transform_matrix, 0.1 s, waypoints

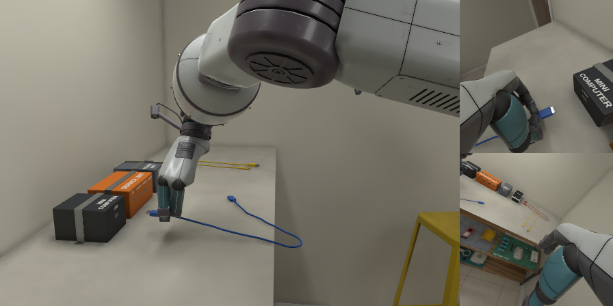R 382 -579 274, 0 0 -100, 100 0 0, 119, tips 21 -14 152, 30 130 154, 6 130 155. L 817 61 40, 20 -5 -98, 26 -96 10, 0, tips 24 -47 134, 28 -66 135, 9 -56 79. Base. Camera 487 717 337, 29 -93 -22, -96 -29 0
right matrix: 0.000 1.000 0.000 0.382 1.000 0.000 0.000 -0.579 0.000 0.000 -1.000 0.274; gripper: 0.119; thumb: 0.021 -0.014 0.152; index: 0.030 0.130 0.154; middle: 0.006 0.130 0.155
left matrix: 0.946 0.257 0.198 0.817 0.271 -0.961 -0.046 0.061 0.178 0.097 -0.979 0.040; gripper: 0.000; thumb: 0.024 -0.047 0.134; index: 0.028 -0.066 0.135; middle: 0.009 -0.056 0.079
base: 0.000 0.000 0.000

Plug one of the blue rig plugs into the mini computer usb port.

right matrix: 0.000 1.000 0.000 0.382 1.000 0.000 0.000 -0.579 0.000 0.000 -1.000 0.273
left matrix: 0.940 0.283 0.188 0.823 0.295 -0.955 -0.035 0.067 0.170 0.089 -0.982 0.033; thumb: 0.025 -0.055 0.129; index: 0.029 -0.059 0.131
